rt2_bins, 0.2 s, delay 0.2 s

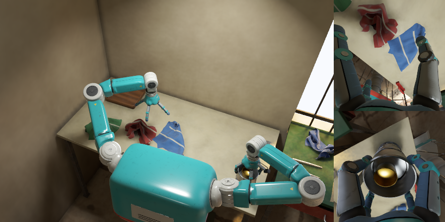R 285 -342 162, 0 -1 -100, -27 96 -1, 92, tips 0 -53 123, 53 0 123, 0 53 123, -52 0 123. L 449 229 238, 0 0 -100, 100 -2 0, 126, tips 0 73 123, 96 0 109, 0 -73 123, -96 0 109. Base. Camera -667 -269 1460, 66 24 -71, 35 -94 0

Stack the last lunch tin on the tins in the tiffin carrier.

0 128 128 127 128 128 128 99 128 128 128 128 128 128 128 128 128 128 128 128 128 128 128 128 128 128 0 128 128 128 128 128 128 128 128 128 128 128 128 128 128 128
